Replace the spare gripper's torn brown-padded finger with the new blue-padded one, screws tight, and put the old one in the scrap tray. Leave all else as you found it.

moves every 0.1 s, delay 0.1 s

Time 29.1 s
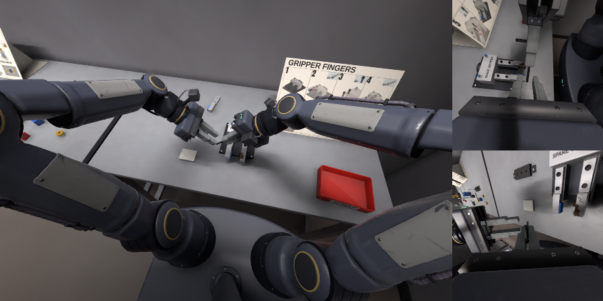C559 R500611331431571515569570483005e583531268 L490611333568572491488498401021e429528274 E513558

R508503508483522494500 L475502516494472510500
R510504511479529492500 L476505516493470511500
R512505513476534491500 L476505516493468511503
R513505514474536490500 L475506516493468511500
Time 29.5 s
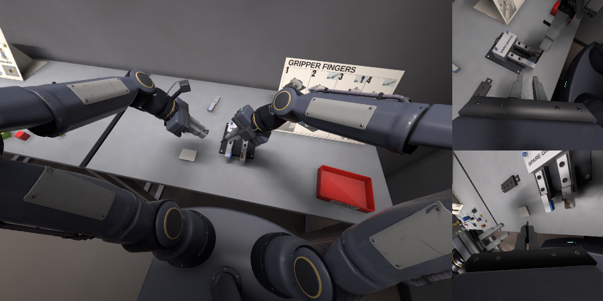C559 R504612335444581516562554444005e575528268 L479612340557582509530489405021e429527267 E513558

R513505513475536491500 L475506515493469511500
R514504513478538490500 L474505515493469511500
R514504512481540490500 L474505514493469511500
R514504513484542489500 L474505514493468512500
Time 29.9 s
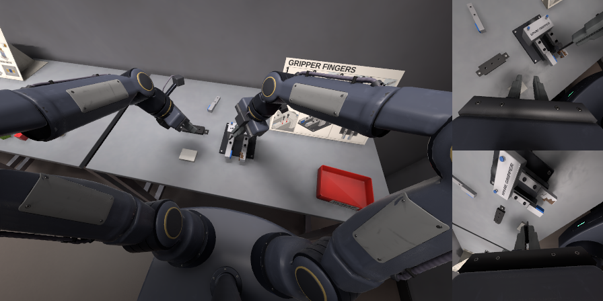C559 R509614340461592511532525409005e567528272 L470614346539590520565488425024e429527266 E513558

R514504513487541488500 L475505513493469511500
R513503513489541488500 L478504511494472510500
R513504512490542488500 L480503509494475509500
R512507510491537489500 L486502506496482506500
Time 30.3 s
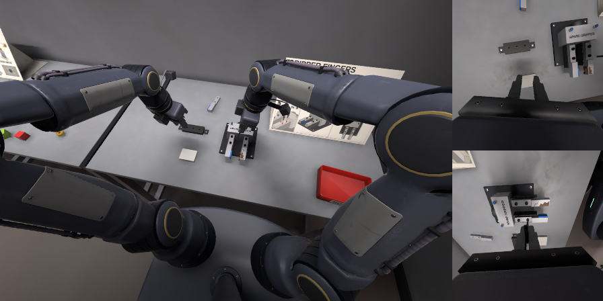C559 R514616346484598508475504403005e554529275 L459617352515596523592495462024e429527270 E513558

R510511507493529491500 L491501503498489504500
R506514504495519494500 L496500500499495502500
R504514501497510497500 L500499499
R502511500499504499500
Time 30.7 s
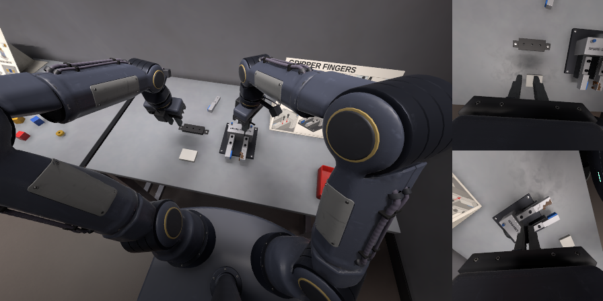C559 R518621350500600500435500424005e543533282 L454617354504598520598500480024e429528274 E513558

R501509499
hold
R500501498
hold
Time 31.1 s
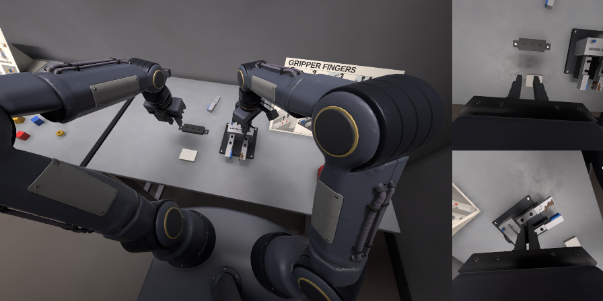C559 R518624350500600500434500425005e542533283 L454617354504598520598500480024e429528274 E513558

hold
R501499499
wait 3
R502502492
R503504487501500500500
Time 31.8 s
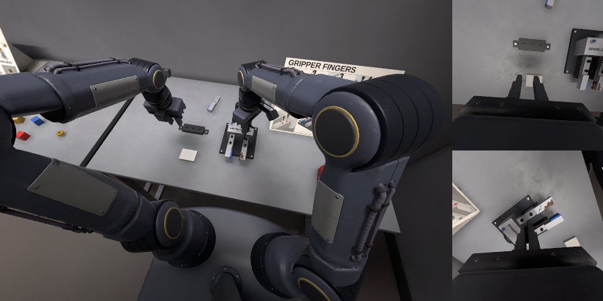C559 R518624350500600500434500425005e542533283 L454617354504598520598500480024e429528274 E513558

R503505487
R503505491
R502505496
R501505498
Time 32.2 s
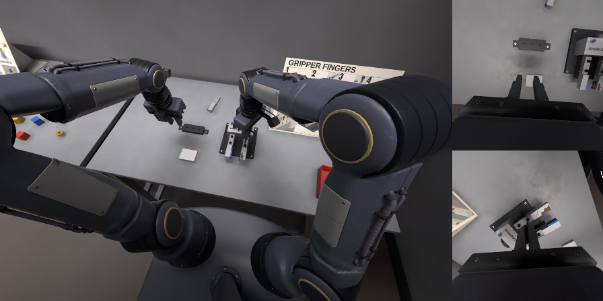C559 R519627346500600500434500425005e543532280 L454617354505598520598500480024e429528274 E513558

R501506499
R501505499500496501500
R501503499500477501500
R500502499500456500500
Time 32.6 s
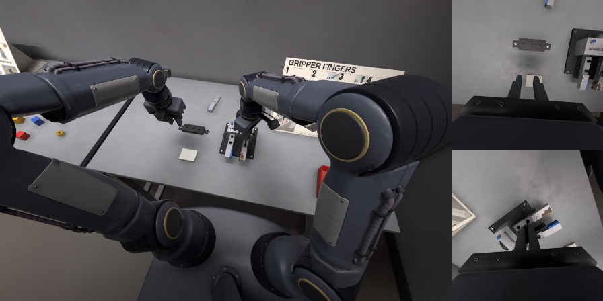C559 R520629346500600500438500421005e544532282 L454617354505598520598500480024e429528274 E513558

R500501499501445500500
R500501499500444501500
R501501499500443501500
R500500499500442500500
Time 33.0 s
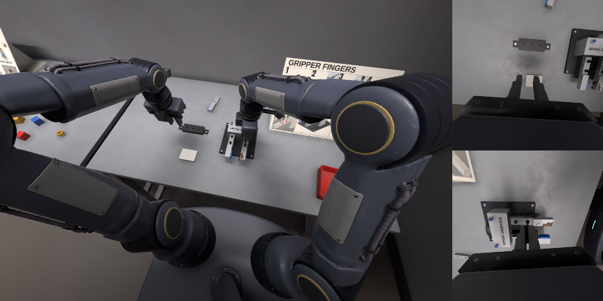C559 R519630346500600500512500401005e551533284 L454617354505598520598500480024e429528274 E513558

R500500499500443500500
R501500499500447500500
R501500499500467501500
hold
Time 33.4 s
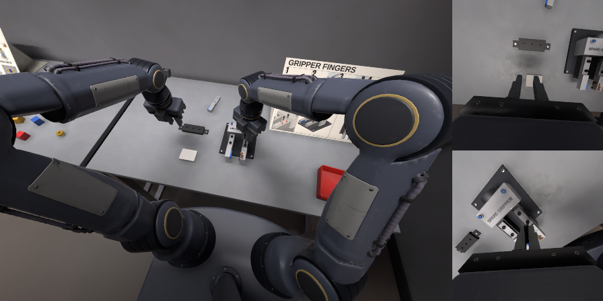C559 R519630346500600500578500437005e556534287 L454617354505598520598500480024e429528274 E513558

R500499499500498500500
hold
R500500499
R501501499
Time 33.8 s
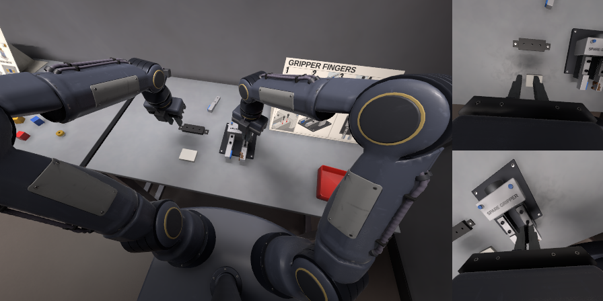C559 R519630346500600499581500441005e556535287 L454617354504598520598500480024e429528274 E513558

R501502499
hold
hold
R500501499500477500500
